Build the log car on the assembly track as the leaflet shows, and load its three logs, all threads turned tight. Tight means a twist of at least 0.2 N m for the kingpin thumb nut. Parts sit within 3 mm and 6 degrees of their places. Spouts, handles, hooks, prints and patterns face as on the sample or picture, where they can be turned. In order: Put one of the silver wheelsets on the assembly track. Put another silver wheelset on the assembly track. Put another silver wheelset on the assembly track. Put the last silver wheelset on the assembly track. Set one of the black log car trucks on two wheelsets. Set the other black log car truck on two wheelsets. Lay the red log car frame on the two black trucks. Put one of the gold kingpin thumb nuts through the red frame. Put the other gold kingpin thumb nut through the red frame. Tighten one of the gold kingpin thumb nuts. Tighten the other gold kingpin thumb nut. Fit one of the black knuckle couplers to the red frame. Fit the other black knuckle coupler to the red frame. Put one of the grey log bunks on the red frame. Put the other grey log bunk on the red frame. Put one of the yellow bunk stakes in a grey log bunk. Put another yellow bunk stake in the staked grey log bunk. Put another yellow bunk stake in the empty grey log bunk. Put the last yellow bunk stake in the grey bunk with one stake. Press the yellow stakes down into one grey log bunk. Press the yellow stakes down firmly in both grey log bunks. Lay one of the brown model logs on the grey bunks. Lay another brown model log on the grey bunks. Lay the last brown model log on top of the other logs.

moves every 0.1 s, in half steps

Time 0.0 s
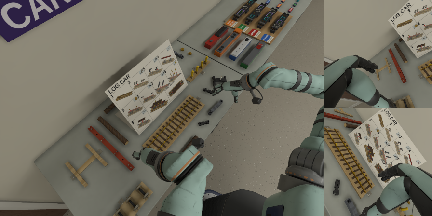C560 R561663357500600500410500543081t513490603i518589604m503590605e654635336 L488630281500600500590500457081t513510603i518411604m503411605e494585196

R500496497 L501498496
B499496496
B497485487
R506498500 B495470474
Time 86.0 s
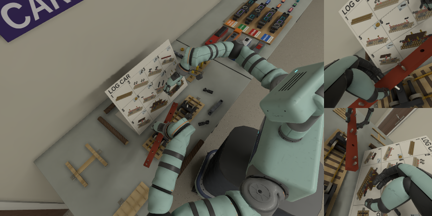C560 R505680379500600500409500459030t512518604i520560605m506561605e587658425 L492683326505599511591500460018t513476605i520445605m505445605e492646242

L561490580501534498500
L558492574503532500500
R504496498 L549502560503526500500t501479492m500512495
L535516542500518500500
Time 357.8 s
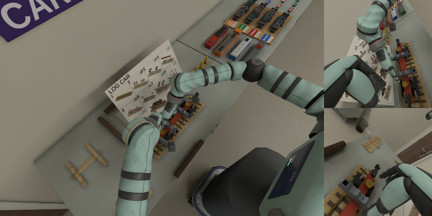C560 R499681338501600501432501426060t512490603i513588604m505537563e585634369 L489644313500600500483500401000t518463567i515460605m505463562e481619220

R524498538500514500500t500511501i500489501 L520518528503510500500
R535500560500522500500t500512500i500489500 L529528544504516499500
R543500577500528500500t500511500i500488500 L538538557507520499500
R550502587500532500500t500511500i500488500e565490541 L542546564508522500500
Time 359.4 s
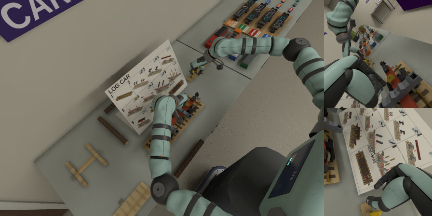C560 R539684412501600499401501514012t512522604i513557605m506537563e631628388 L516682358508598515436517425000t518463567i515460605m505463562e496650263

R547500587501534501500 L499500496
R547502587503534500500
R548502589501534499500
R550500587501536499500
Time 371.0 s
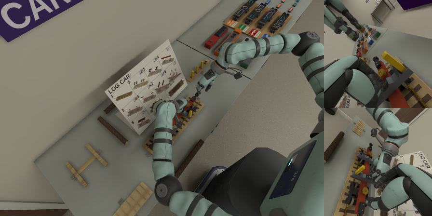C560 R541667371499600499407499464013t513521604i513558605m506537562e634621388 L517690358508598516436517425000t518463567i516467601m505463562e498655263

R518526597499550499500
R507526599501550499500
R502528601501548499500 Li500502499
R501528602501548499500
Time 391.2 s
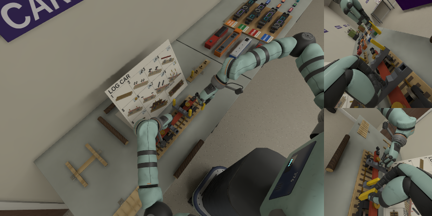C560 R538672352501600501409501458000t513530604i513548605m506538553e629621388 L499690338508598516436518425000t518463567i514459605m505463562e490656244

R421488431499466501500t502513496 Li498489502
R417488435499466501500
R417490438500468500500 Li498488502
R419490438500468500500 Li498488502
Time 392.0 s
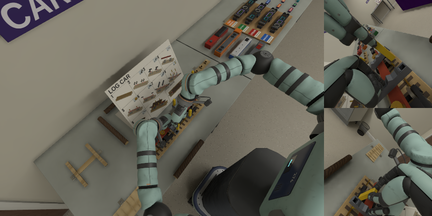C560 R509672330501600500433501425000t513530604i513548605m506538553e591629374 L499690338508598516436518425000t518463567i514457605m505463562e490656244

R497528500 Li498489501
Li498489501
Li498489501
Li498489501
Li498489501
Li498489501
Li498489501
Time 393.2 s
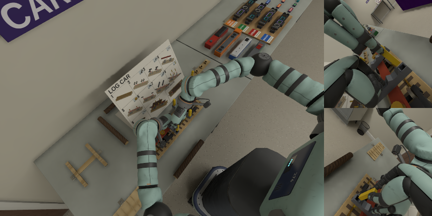C560 R509676330500600500433500426000t513530604i513548605m506538553e591632374 L499690338508598516436518425000t518463567i514458605m505463562e490657244

R500502503501504499500
R499506501502506496500
R500512500500504497500e497496497
R501520501
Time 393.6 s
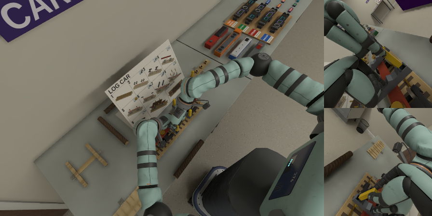C560 R509678330502600501431502428000t513530604i513548605m506538553e590631374 L499690338508598516436518425000t518463567i514458605m505463562e490656244

R503522503
R501522501
R501514501
hold
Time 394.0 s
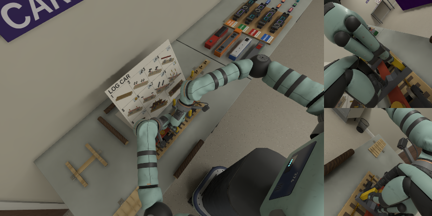C560 R509682330502600501431502428000t513530604i513548605m506538553e590633373 L499690338508598516436518425000t518463567i514458605m505463562e490656244

hold
R501504504
R501498501
R501498501 Li499490501
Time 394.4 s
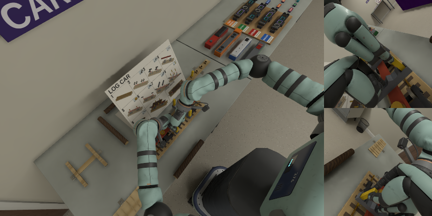C560 R509682330502600501431502428000t513530604i513548605m506538553e590633373 L499690338508598516436518425000t518463567i514458605m505463562e490656244

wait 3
R501498501 Li498490501
Li498490501
hold
hold
Rt501510497i501491497
R503502503t500503499i500497499
R501504504t500499500i500501500
Ri500501500
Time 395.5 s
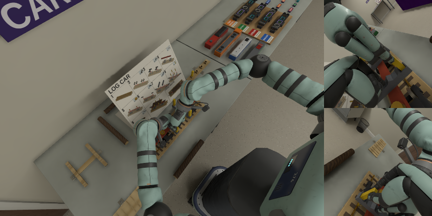C560 R509682330502600501431502428001t513530605i513549605m506538553e590633373 L499690338508598516436518425000t518463567i514458605m505463562e490656244

Rt500498500i500502500
Rt500498500i500502500
Rt500494500i499506500m500500501
Rt500494500m500501503
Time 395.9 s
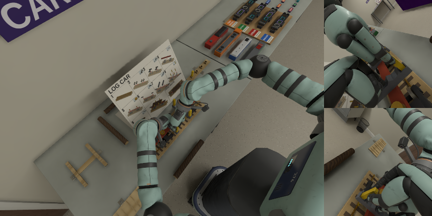C560 R509682330502600501431502428004t513528605i513551605m506538553e590633373 L499690338508598516436518425000t518463567i514458605m505463562e490656244

Rm500499505
Ri500502500m500497505
Rm499499505
Rm499500504
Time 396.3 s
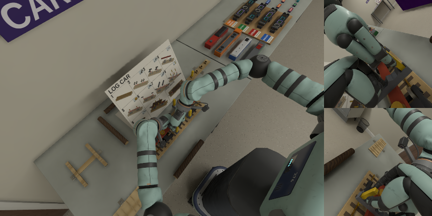C560 R509682330502600501431502428011t513522605i513556605m506536559e590633373 L499690338508598516436518425000t518463567i514458605m505463562e490656244

R501496501
R501478501m500500502
R503456503
R505438512m500500501
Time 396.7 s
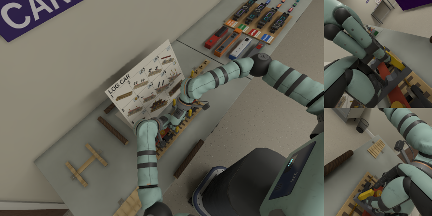C560 R509678330502600501431502428012t513522605i513557605m505536562e590631374 L499690338508598516436518425000t518463567i514458605m505463562e490656244

R507426523500504500500t500499500i500501500
R515434546500518500500
R522450569500534500500
R528470591500544500500
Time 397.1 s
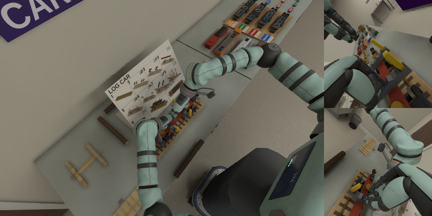C560 R511664340502600501422502438013t513521605i513558605m505536562e597622378 L499690338509598516436518425000t518463567i514458605m505463562e490656244

R532488603500546500500
R532500606499546501500
R529504606500546500500e557486521
R529506606500546500500e553486517
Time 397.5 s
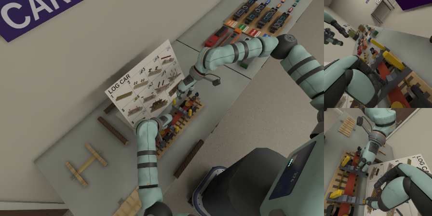C560 R517663360501600500406501465013t513521605i513558605m505536562e611618384 L499690338508598516436518425000t518463567i514458605m505463562e490656244

R530508605500546500500e546488512
R532512603500548500500e542496510
R531516602501546501500e536498507
R531524602503546500500e527502505
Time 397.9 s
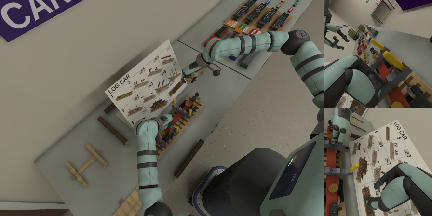C560 R525666385501600499400501505013t513521605i513558605m505536562e621617387 L499690338508598516436518425000t518463567i514458605m505463562e490656244

R528524602501546499500
R529528600500546500500 Li498489502
R529528600501546501500
R529532600503546500500
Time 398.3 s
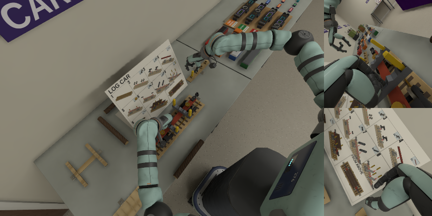C560 R531672408500600499408501539013t513521605i513558605m505536562e625619388 L499690338508598516436518425000t518463567i514458605m505463562e490656244

R528532596503544500500
R523538582503538500500
R518542562501530499500
R510544534500518500500 Li498488502
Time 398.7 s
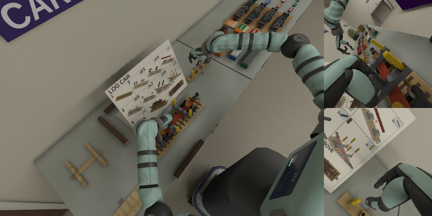C560 R537681426500600499423501564013t513521605i513558605m505536562e623623388 L499690338508598516436518425000t518463567i514458605m505463562e490656244

R502540511 Li498488502
R499522501 Li498488502
R500506500 Li498488502
R500500500 Li498488502
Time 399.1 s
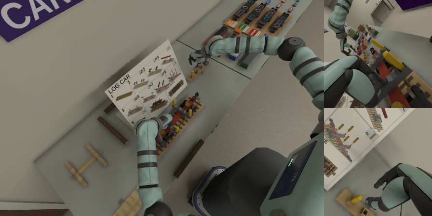C560 R537686428500600499425500566013t513521605i513558605m505536562e622626387 L499690338508598516436518425000t518463567i514458605m505463562e490656244

Li498488502
Li498488502
Li498488502
Li498488502
R499498499 Li498488502
Li498488502
Li498488502
Li498488502
Li498488502
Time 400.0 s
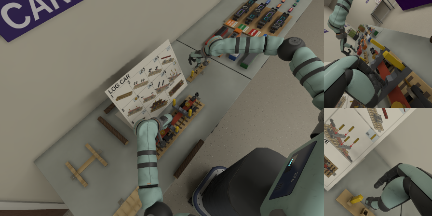C560 R537686427500600500425500566013t513521605i513558605m505536562e622626387 L499690338508598516436518425000t518463567i514458605m505463562e490656244

R500506500 Li498488502
R501522499 Li498488502
R501538499 Li498488502
R501548499 Li498488502
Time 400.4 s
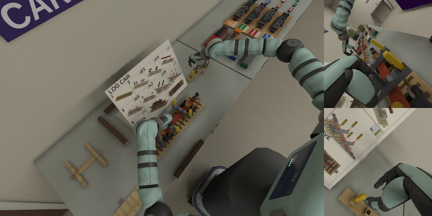C560 R537691427500600499425500566013t513521605i513558605m505536562e622628387 L499690338508598516436518425000t518463567i514458605m505463562e490656244

R500546500501498499500t500503500i500498500e489520497 Li498488502
R501536501t501507499i501493499m500500499e492516497
R500522500t500502500i500498500m500500501e494512497
Rt500506499i500494499m500500499
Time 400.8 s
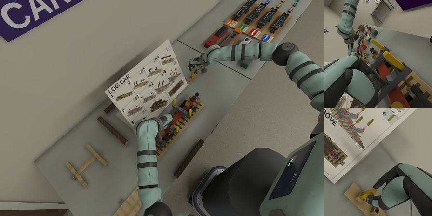C560 R537699427501600500424500565007t513525604i513554605m505536562e620632387 L499690338508598516436518425000t518463567i514458605m505463562e490656244

Rt499498500i499502500m500500501
hold
Rt500503501i500497501
Rt500503500i500496500
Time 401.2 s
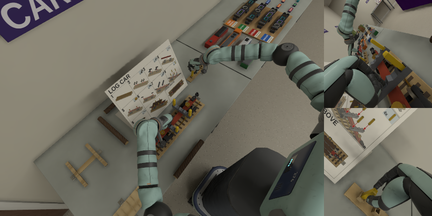C560 R537699427501600500424500565008t513525604i513554605m505536563e620632387 L499690338508598516436518425000t518463567i514458605m505463562e490656244

Rt500505500i500495500
Rt500505500i501494500
hold
Rt500501499i500498499 Li498487502
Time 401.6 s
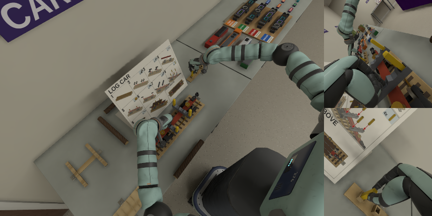C560 R537699427501600500424500565001t513529605i513549606m505536563e620632387 L499690338508598516436518425000t518463567i514458605m505463562e490656244

Rt501505498i501494497m500500499 Li498487502
Rt501511496i502490496m500500497 Li498487502
Rt501513495i502488495
Rm500500497
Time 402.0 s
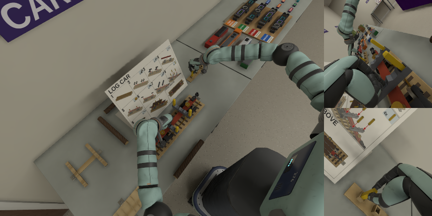C560 R537699427501600500424500565000t513530604i514548605m505536560e620632387 L499690338508598516436518425000t518463567i514458605m505463562e490656244

Rt501512496m500500497
hold
Rm500500497
hold
hold
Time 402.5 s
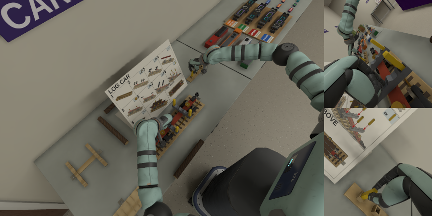C560 R537699427501600500424500565000t513530604i513548605m505537556e620632387 L499690338508598516436518425000t518463567i514458605m505463562e490656244

R501482501m500500498
R499462499
R489454485499490501500
R477452472499478501500m500501498
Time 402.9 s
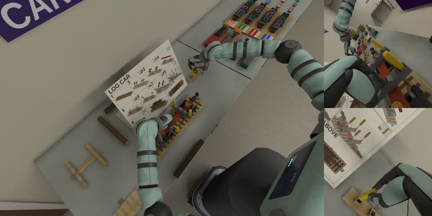C560 R535692425500600500421500561000t513530604i513548605m505537555e621629387 L499690338508598516436518425000t518463567i514458605m505463562e490656244

R464444460500468500500
R454436447500460500500
R449432438500456500500
R448436434500454500500
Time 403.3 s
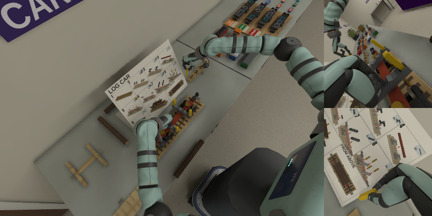C560 R526680415500600501408500538000t513530604i513548605m505538553e618625387 L499690338508598516436518425000t518463567i514458605m505463562e490656244

R448442428499452501500
R451450423497452500500
R450462416499452499500e453492484
R452472411500452500500
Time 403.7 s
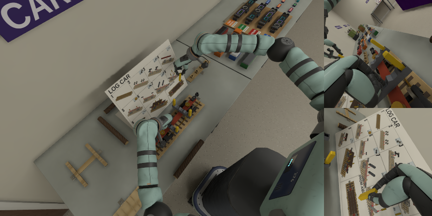C560 R515669397501600500400501502000t513530604i513548605m505538553e609623384 L499690338508598516436518425000t518463567i514458605m505463562e490656244

R455476409500454500500
R456482407497454500500
R456484407499454501500
R455484406500456500500
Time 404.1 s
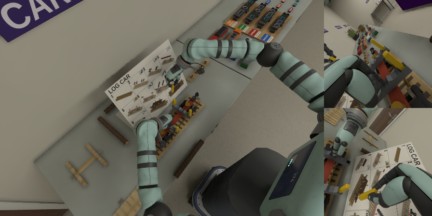C560 R503664374500600501407500463000t513530604i513548605m505538553e598624379 L499690338508598516436518425000t518463567i514457605m505463562e490656244

R455484406500456500500
R456486407499454501500
R460498412499452501500
R464516422500454500500 Li499488502
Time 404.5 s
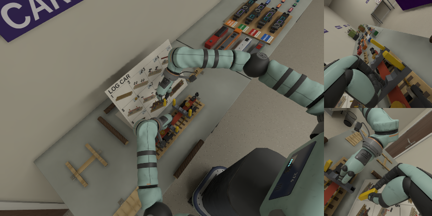C560 R494663353500600500426500433000t513530604i513548605m505538553e583625368 L499690338508598516436518425000t518463567i514457605m505463562e490656244

R473538444500470500500
R483556464500488500500e473524468
R494554484 Li498489501
R501542499t502513496i502489496 Li498490501
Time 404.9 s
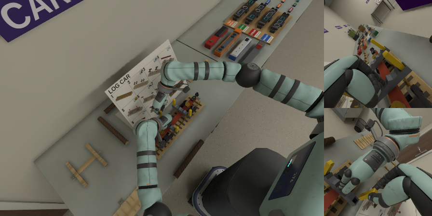C560 R490674346500600500433501426000t513530604i513548605m505538553e576630360 L499690338508598516436518425000t518463567i514457606m505463562e490656244

R504522502
hold
R501500501
hold
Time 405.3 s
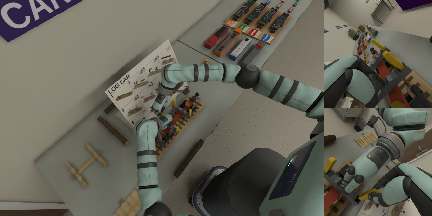C560 R490676346500600501433501426000t513531604i514548605m505538553e576632360 L499690338508598516436518425000t518463567i514457605m505463562e490656244

R503498503 Li499490501
R504498504497500500500 Li499491501
R503500506 Li499492501
R501502504496500498500 Li499492501
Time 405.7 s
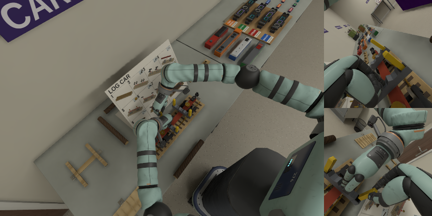C560 R490677347500600499433500426000t513531604i514548605m505538553e576632360 L499690338508598516436518425000t518463567i514457605m505463562e490656244

R501504504 Li499492501
R501510504
R503518503
R504522502
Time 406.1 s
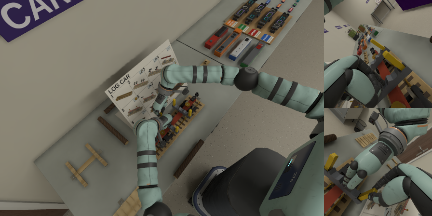C560 R490680347501600498433499426000t513531604i514548605m505538553e575634358 L499690338508598516436518425000t518463567i514457605m505463562e490656244

R503520503 Li499492501
R501512501
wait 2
Li499492501
R501498501 Li499492501
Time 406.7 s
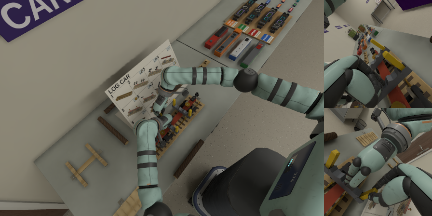C560 R490682347501600498433499426000t513531604i514548605m505538553e575635358 L499690338508598516436518425000t518463567i514458605m505463562e490656244

Li499492501
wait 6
Rt503511496
Rt501505498i501495498
R504502502t499500500i500501500
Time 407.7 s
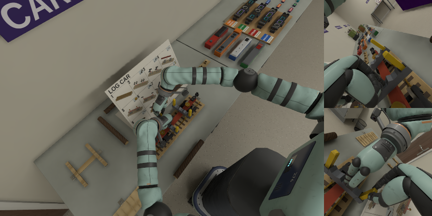C560 R490682347501600498433499426000t513530604i514548605m505538553e575635358 L499690338508598516436518425000t518463567i514458605m505463562e490656244

R504504502t500499500
Rt500498500i500501500
Rt500498500i499502500
Rt500497500i499503500
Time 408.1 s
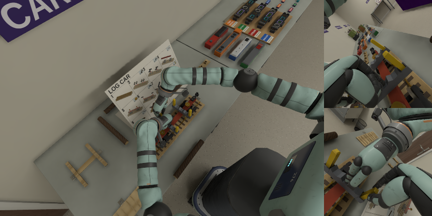C560 R490682347501600498433499426004t513528604i513551605m505538553e575636358 L499690338508598516436518425000t518463567i514458605m505463562e490656244

Rt500494500i499507500m500500503
Ri500505500m500499506
Rt500496500m500499504 Li499491501
Ri500501500m500498504 Li499491501
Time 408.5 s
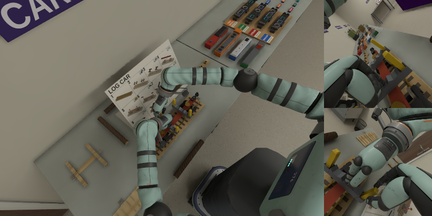C560 R490682347501600498433499426011t513523604i513556605m505537558e575636358 L499690338508598516436518425000t518463567i514458605m505463562e490656244

R501488501m500499503 Li499491501
R503472500 Li499491501
R504466502497500503500m500500502 L503502500i499491501
R504468504491500508500 L503484500i499491501
